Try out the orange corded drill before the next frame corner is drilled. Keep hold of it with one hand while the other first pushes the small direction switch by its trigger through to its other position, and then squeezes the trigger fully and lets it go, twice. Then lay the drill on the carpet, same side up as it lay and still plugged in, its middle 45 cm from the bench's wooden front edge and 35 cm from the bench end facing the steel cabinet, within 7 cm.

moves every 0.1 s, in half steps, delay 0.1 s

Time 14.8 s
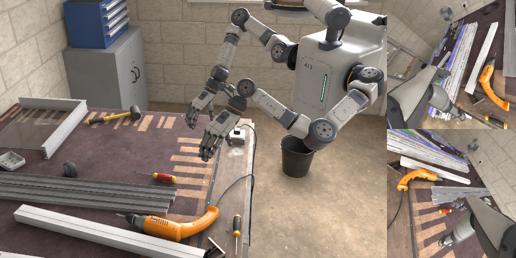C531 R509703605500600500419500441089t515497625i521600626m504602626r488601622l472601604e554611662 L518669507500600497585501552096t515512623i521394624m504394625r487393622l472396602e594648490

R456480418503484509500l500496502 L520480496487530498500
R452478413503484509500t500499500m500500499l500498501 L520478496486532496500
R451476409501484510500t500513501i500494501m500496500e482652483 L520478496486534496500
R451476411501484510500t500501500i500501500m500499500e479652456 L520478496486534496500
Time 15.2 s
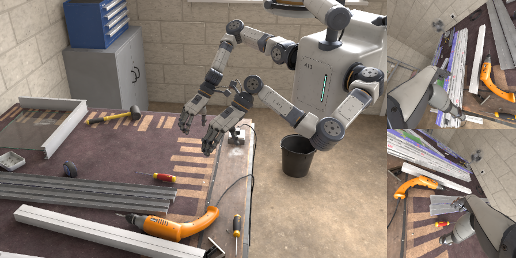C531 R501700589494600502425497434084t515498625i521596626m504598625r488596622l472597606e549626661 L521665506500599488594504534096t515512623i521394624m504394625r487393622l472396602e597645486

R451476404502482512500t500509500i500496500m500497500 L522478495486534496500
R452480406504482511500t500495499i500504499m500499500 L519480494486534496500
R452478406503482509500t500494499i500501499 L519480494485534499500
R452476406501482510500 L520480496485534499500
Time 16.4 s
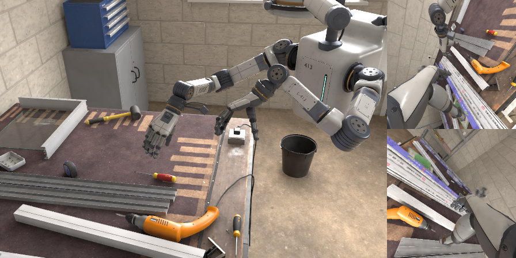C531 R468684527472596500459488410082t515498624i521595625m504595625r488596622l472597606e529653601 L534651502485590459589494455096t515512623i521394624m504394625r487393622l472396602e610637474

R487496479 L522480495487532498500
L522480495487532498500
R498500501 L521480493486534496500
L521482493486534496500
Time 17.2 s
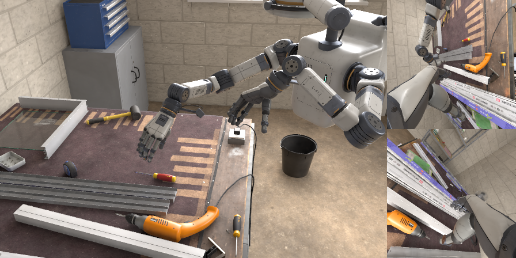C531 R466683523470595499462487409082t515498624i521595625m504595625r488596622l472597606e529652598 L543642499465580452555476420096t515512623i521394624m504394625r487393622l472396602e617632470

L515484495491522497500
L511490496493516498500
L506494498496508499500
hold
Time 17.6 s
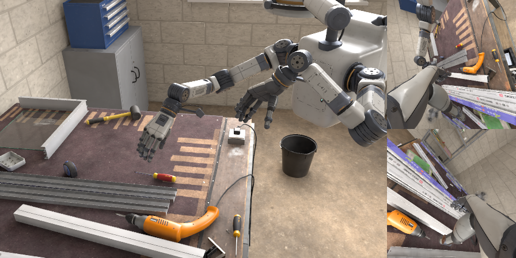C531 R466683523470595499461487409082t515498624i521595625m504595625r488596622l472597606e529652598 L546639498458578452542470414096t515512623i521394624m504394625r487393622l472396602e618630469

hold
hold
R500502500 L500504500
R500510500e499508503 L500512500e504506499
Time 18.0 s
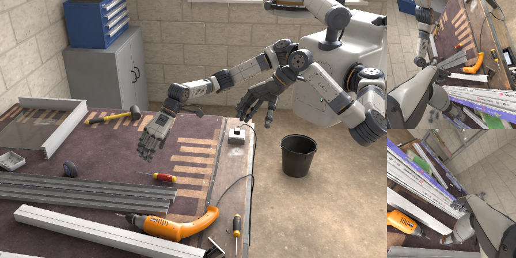C531 R466683523470595499461487409082t515498624i521595625m504595625r488596622l472597606e529652598 L546639498459577452542469414096t515512623i521394624m504394625r487393622l472396602e618630469

R500522500e499520503 L500520500e504518499
R500530500e500530500 L500528500e500530500
R500538500e502536499 L500538500e500538500
R500546500e502540499 L500548500e504542499
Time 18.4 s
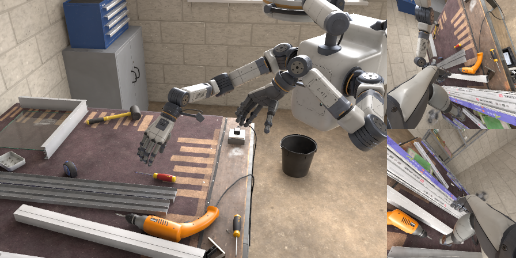C531 R466690523470595499461487409082t515498624i521595625m504595625r488596622l472597606e529658598 L546646498459577452542470414096t515512623i521394624m504394625r487393622l472396602e618636469

R500546500e500542500 L499546498e504542499
R499542498e500542500 L500542500e502542499
R500542500e500542500 L500542500e500542500
R500540500e500540500 L500542500e500542500
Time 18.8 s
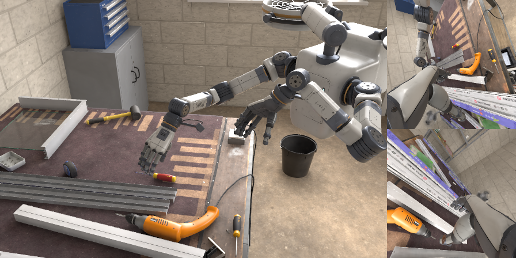C531 R466699523470595499461487409082t515498624i521595625m504595625r488596622l472597606e529665598 L546655498459577452542470414096t515512623i521394624m504394625r487393622l472396602e619643469

R500540500e500542500 L500540500e500542500
R500542500e500544500 L500542500e500542500
R500544500e500544500 L500542500e500542500
R500544500e500542500 L500542500e500544500
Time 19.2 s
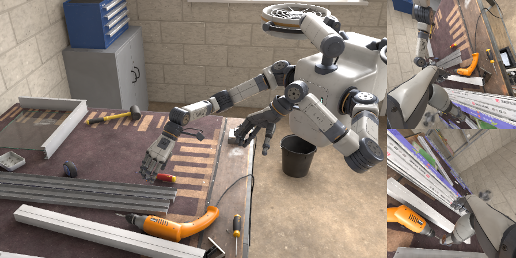C531 R466709523470595499461487409082t515498624i521595625m504595625r488596622l472597606e529676598 L546665498459577452542469414096t515512623i521394624m504394625r487393622l472396602e619655469

R500540500e500540500 L500540500e500542500
R500540500e500540500 L500540500e500540500
R500540500e500542500 L500540500e500540500
R500540500e500542500 L500540500e500540500
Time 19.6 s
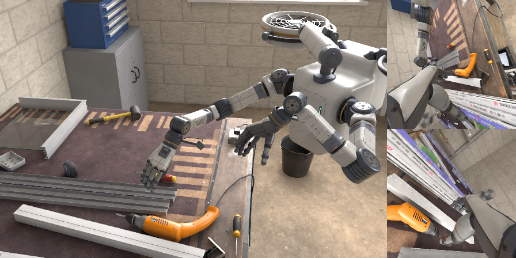C531 R466719523470595499461487409082t515498624i521595625m504595625r488596622l472597606e529686598 L546674498459577452542470414096t515512623i521394624m504394625r487393622l472396602e619664469

R500540500e500540500 L500542500e500542500
R500540500e500540500 L500540500e500540500
R500540500e500540500 L500540500e500540500
R500538500e500540500 L500538500e500540500
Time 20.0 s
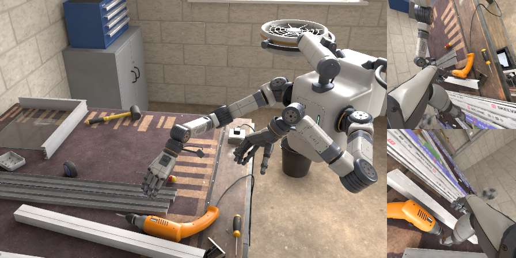C531 R466728523470595499462487409082t515498624i521595625m504595625r488596622l472597606e529695598 L546683498459577452542469414096t515512623i521394624m504394625r487393622l472396602e619673469

R500542500e500542500 L500542500e500542500
R500540500e500542500 L500542500e500542500
R500542500e500542500 L500542500e500542500
R500540500e500540500 L500540500e500540500
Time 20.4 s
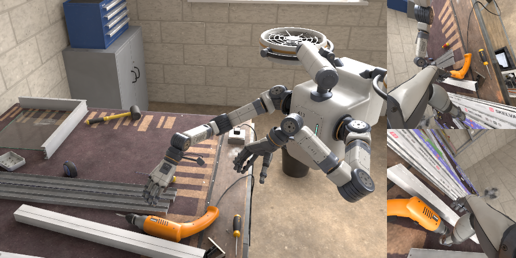C531 R466737523470595499462487409082t515498624i521595625m504595625r488596622l472597606e529704598 L546693498459577452542470415096t515512623i521394624m504394625r487393622l472396602e619683469

R500536500e498538501 L500536500e500536500
R500528500e498536501 L500528500e496534501
R500516500e498524501 L500516500e496522501
R500508500 L500508500
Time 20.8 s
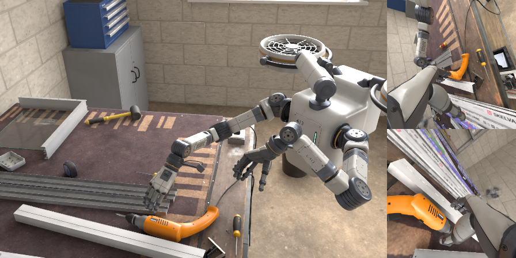C531 R466743523470595499461487409082t515498624i521595625m504595625r488596622l472597606e529711598 L546699498459577452542469415096t515512623i521394624m504394625r487393622l472396602e618690469

hold
hold
hold
hold
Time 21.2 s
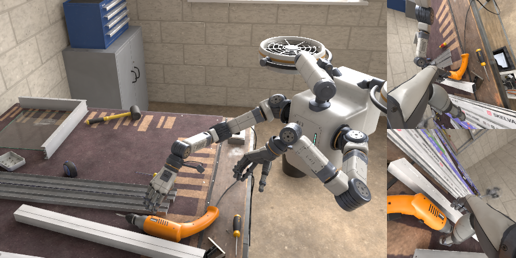C531 R466743523470595499461487409082t515498624i521595625m504595625r488596622l472597606e529711598 L546699498459577452542469415096t515512623i521394624m504394625r487393622l472396602e618690469

hold
Li499500500m500504500
Li498500500m500524497r500516501l500505502
Li496500500m501550480r500543492l502529507
Li495500500m502554456r502561465l506557491
Lm502532457r503546448l507557463
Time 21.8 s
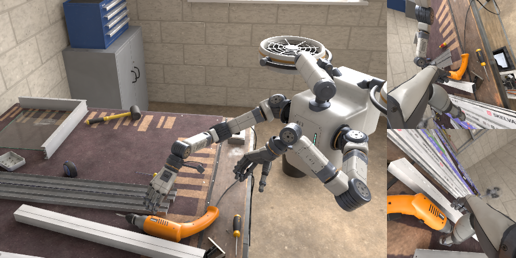C531 R466743523470595499461487409082t515498624i521595625m504595625r488596622l472597606e529711598 L546699498459577452542469415088t515512623i519395624m504423620r487414622l472406607e618690469

Lm501511475l504531455
Ll500507469
Lm500501495l500500490
Lr500499496l501499495
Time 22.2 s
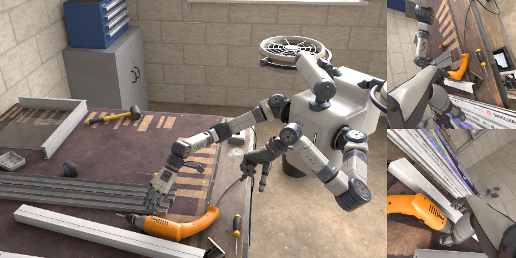C531 R466743523470595499462487409082t515498624i521595625m504595625r488596622l472597606e529711598 L546699498459577452542470415071t515512623i515396624m506456578r490460570l478462563e618690469

R498510494
R496524489501498502500 Lr500500498l501500498
R492536482501498504500 Lr500500499
R491546478501498504500
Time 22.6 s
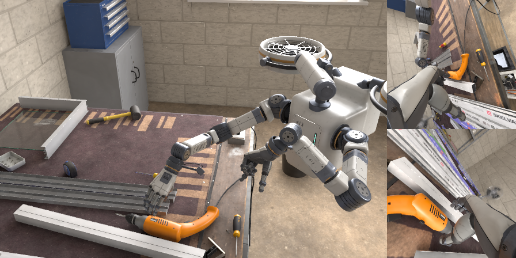C531 R465747522469595499462487408082t515498624i521595625m504595625r488596622l472597606e530712595 L546699498459577452542469415071t515512623i515396624m506456574r490460567l479461560e618690469

R493546479501498504500
R495542485 Ll500499500
R497538491501500502500
R498536494
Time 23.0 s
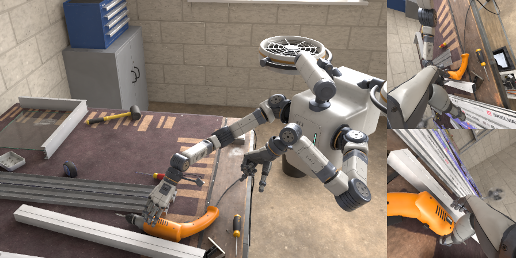C531 R463756518467594500463487408082t515498624i521595625m504595625r488596622l472597606e532713589 L546699498459577452542469415071t515512623i515396624m506456574r490460566l479461559e618690469

R499534498
R499534498
R500534500
R500534500
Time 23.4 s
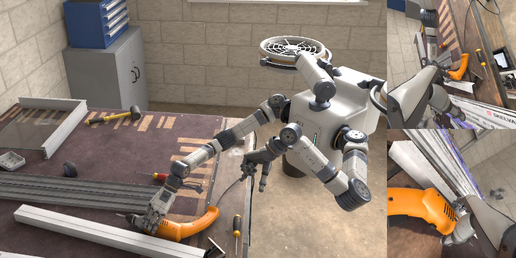C531 R463764517467594500463487408082t515498624i521595625m504595625r488596622l472597606e533715587 L546699498459577452542469415071t515512623i515396624m506456574r490460566l479461559e618690469

R500532500
R500528500
R500518500
hold
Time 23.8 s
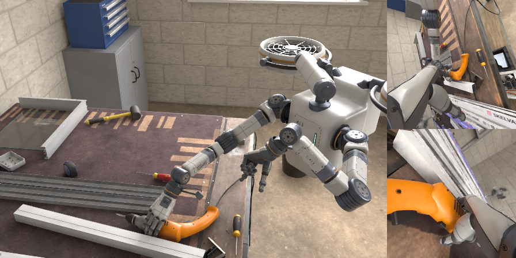C531 R463770517467594500463487408082t515498624i521595625m504595625r488596622l472597606e534716585 L546699498459577452542469415071t515512623i515396624m506456574r490460566l479461559e618690469

hold
Rt501504500i500496500m500497500r500497500l500497501
Rt501506500i500495500m500495500r500495500l500496502
Ri500495500m500495500r500495500
Rt501507500i500499500m500495500r500495500l501491502
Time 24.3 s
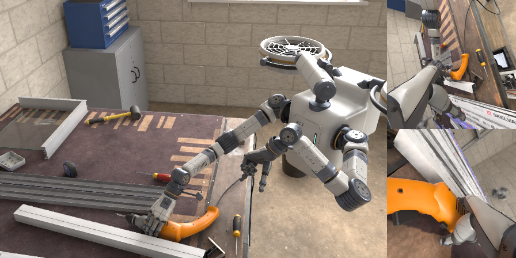C531 R463770517467594500463487408076t514500624i521591625m504591625r488592622l472593608e535715584 L546699498459577452542470415071t515512623i515396624m506456574r490460566l479461559e618690469

Rt501507500m500495500r500495500 L500500500
Rt501506500m500500499r500495500l500493501
Rt501506500m500501500r500501500l500501500
Rt501507500
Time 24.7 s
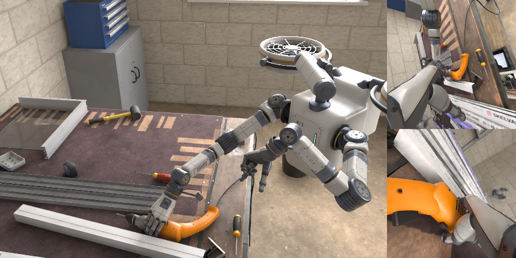C531 R463770517466594500463487408069t514505624i521591625m504588625r488588622l472586609e535715584 L546699498459577452542470414071t515512623i515396624m506456574r490460566l479461559e618690469

hold
Rt501506501
Rt501505501
Rt501505500
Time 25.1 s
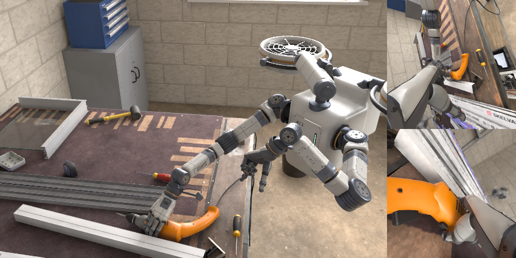C531 R463770517467594500463487408064t514511624i521591625m504590625r488590622l472588609e535715584 L546699498459577452542470415071t515512623i515396624m506456574r490460566l479461559e618690469

hold
Rt501503500
Rt501503500
Rt501509500i500494501m500497500r500499500l500499500
Rt502524496i500486500m500493499r500497500
Rt504536490i500479499m500489499r500495500l500498501
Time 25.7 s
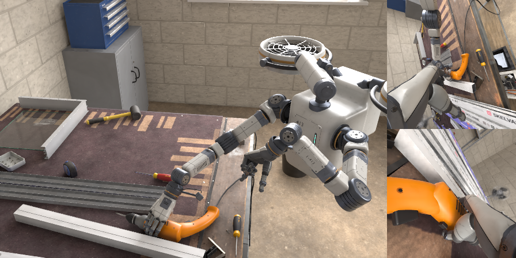C531 R463771517467594500463487408058t514515624i521589626m504588625r488590622l473588609e535715584 L546699498459577452542470415071t515512623i515396624m506456574r490460566l479461559e618690469

Rt504536489r500495500l500497501
Rt504538488i499480498m500488498r500495500
Rr500495500l500498500
hold
Rr500495500l501498500
hold
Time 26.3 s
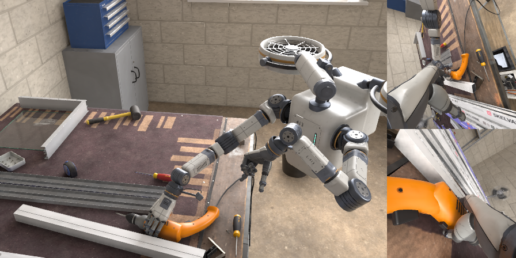C531 R463771517467594500463488408054t514517624i521586625m504587625r487588622l472587609e535715584 L546699498459577452542470415071t515512623i515396624m506456574r490460566l479461559e618690469

hold
R499500498
R499500496
hold
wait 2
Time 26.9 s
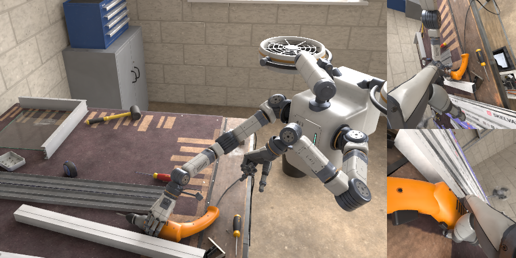C531 R463771517467594501463488408054t514517624i521585625m504587625r487588622l472587609e535715584 L546699498459577452542469415071t515512623i515396624m506456574r490460566l479461559e618690469

hold
R500484500497500497500
R500468500494500494500
R499446503491500491500
R503434503489502487500
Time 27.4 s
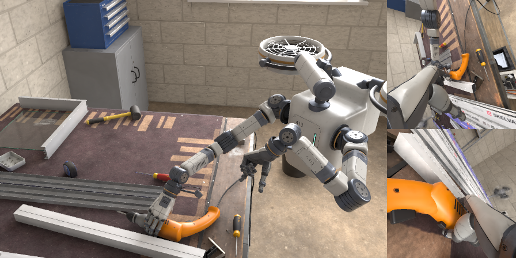C531 R464766517472596498463487408054t516516625i521586625m504586625r487587621l473586609e533714586 L546699498459578452542469414071t515512623i515396624m506456574r490460566l479461559e618690469

R508430506490502482500
R515438508491502478500t502538487m501490499r501495500l500498500
R525446511489504474500
R536458513485504469500
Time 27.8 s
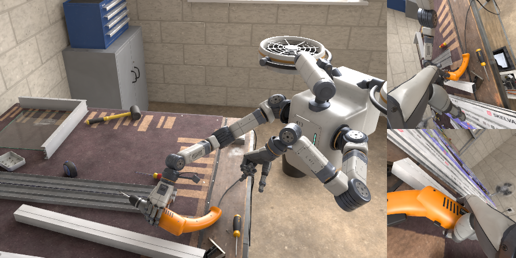C531 R466756519484598492460486409053t514518624i521586625m504585625r488585622l473585609e531712589 L546699498459578452542470414071t515512623i515396624m506456574r490460566l479461559e618690469

R542464518485504467500t503537488i500478498r500496500l499497501
R542464518487504466500 L501500502
R544462517486504465500 L496500512
R543460515484504465500 L485502526
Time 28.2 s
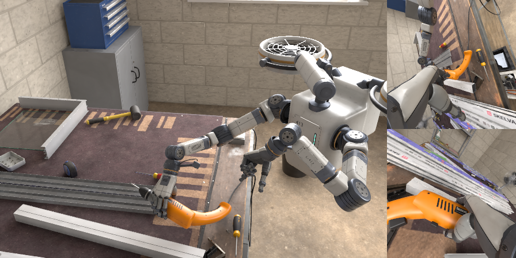C531 R477749522510598481454488412053t513518624i521586625m504584625r488582622l473585609e530715598 L545699499459578452542470414071t515512623i515396624m506456574r490460566l479461559e617690469

R542462518486506465500e499504530 L474502542
R542464518486506465500e499504530 L465504554
R544466517485504463500e503508527 L460508564
R543466515485504463500e506510523 L459510566
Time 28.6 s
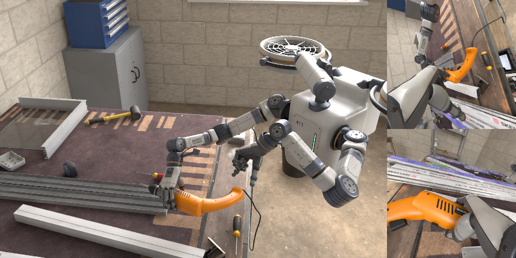C531 R487742526532590470448491415053t512517624i521586625m504583625r488582622l473585609e531717605 L538700510459578452542469415071t515512623i515396624m506456574r490460566l479461559e607688474

R539466515487504466500t507538488i500479498m500493500r500497500l499498500e506508523 L463514561
R534470514490502470500 L468518551500498500500
R527478512492502477500 L473522545
R519484506494502483500t508538488l499496501 L475524540
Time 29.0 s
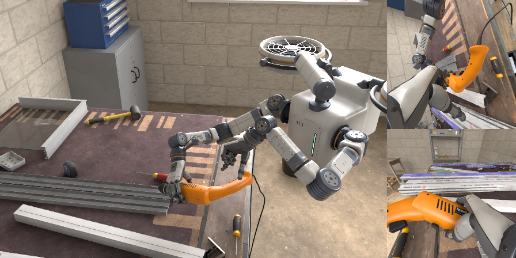C531 R495737528548579462444494417052t511517624i521586625m504583625r488582622l473586609e532720610 L530704522460578451543469415071t515512623i515396624m506456574r490460566l479461559e598688482

R509488503 L481522532
L487516523
R501492502501500496500t509538488 L494508513
hold
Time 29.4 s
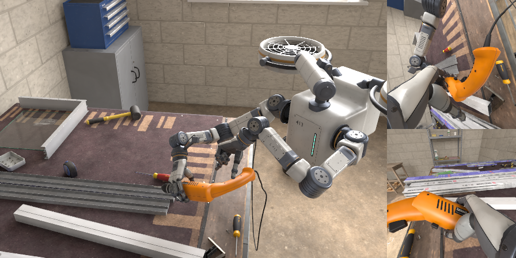C531 R497736529550577461444495417052t511517624i521586625m504583625r488582622l473585609e533721611 L526708527460578452543469415071t515512623i515396624m506456574r490460566l479461559e594690485

R500492500501500496500
hold
R501494502501500496500t510538488l498497501
hold
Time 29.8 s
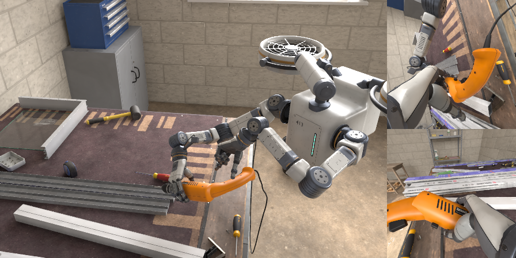C531 R497736529551577461444495417052t512517624i521586625m504583625r488582622l472585609e533720610 L526708527460578452543469415071t515512623i515396624m506456574r490460566l479461559e595690485

hold
R501492502
R501492504 L503498501
hold
